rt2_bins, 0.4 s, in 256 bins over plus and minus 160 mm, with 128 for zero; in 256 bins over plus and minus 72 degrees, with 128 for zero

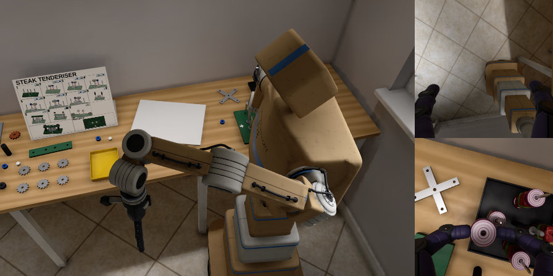R -58 -665 135, 14 -31 -94, -92 -39 -1, 30, tips 0 -24 129, 0 22 130. L 482 256 438, 0 0 -100, 0 -100 0, 126, tips 0 75 146, 0 -74 147. Base. Camera 347 701 1336, -6 -63 -77, -100 8 1

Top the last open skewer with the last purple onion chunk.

0 58 107 131 127 128 135 225 128 128 128 128 128 128 128 128 128 128 128 128 0 128 128 128 128 128 128 128 128 128
